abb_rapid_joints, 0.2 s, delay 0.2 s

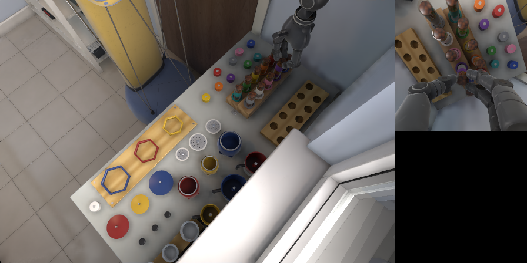R joints 104 4 -120 94 -61 12 33, 728 125 941, 0 -1 -100, -83 55 0, 18, tips 0 -20 176, 15 20 178, -15 20 178. Torso joints 774. Base. Camera 866 -471 1655, -26 24 -94, 76 65 -4
MoveAbsJ [104.1,3.8,-119.8,94.1,-60.9,11.8,33.1], vmax, fine, tool0;
g_MoveTo 17.9;
Set_thumb [0.0,-20.0,176.4];
Set_index [15.2,20.4,178.0];
Set_middle [-15.2,20.3,177.7];
Set_torso [774.2];
Set_base [0.0,0.0,0.0];

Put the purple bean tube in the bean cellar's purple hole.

MoveAbsJ [102.0,3.5,-120.6,93.0,-60.2,10.1,32.5], vmax, fine, tool0;
g_MoveTo 3.1;
Set_thumb [0.0,-7.1,171.4];
Set_index [15.2,9.9,174.5];
Set_middle [-15.2,10.4,174.6];
